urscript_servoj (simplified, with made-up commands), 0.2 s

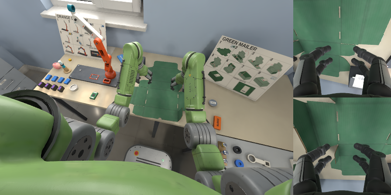R joints -14 -3 65 56 126 138 45, 553 -91 114, 16 1 -99, -9 100 -1, 60, tips 18 -38 146, 18 38 146, -18 38 146, -18 -38 146. L joints -2 10 33 83 120 158 32, 557 146 111, 14 -15 -98, -7 98 -16, 56, tips 19 35 146, 18 -36 147, -18 -34 147, -18 34 147. Torso joints 628. Base. Camera 98 16 718, 48 12 -87, 24 -97 0
right: servoj([-0.2392, -0.0591, 1.1290, 0.9714, 2.1914, 2.4086, 0.7905])
right: rq_move(133)
right: set_thumb([0.018, -0.038, 0.146])
right: set_index([0.018, 0.038, 0.146])
right: set_middle([-0.018, 0.038, 0.146])
right: set_ring([-0.018, -0.038, 0.146])
left: servoj([-0.0297, 0.1731, 0.5721, 1.4482, 2.1023, 2.7650, 0.5582])
left: rq_move(143)
left: set_thumb([0.019, 0.035, 0.146])
left: set_index([0.018, -0.036, 0.147])
left: set_middle([-0.018, -0.034, 0.147])
left: set_ring([-0.018, 0.034, 0.147])
set_torso([0.628])
set_base([0.000, 0.000, 0.0000])

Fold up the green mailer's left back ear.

right: servoj([-0.2810, -0.0148, 0.9483, 1.0248, 2.3012, 2.2361, 0.9504])
right: set_middle([-0.018, 0.038, 0.147])
right: set_ring([-0.018, -0.039, 0.147])
left: servoj([0.0961, 0.3748, 0.3573, 1.3825, 2.4034, 2.6063, 0.6317])
left: rq_move(134)
left: set_thumb([0.019, 0.038, 0.146])
left: set_index([0.018, -0.038, 0.147])
left: set_middle([-0.018, -0.038, 0.147])
left: set_ring([-0.018, 0.038, 0.147])
set_base([0.000, 0.000, -0.0002])
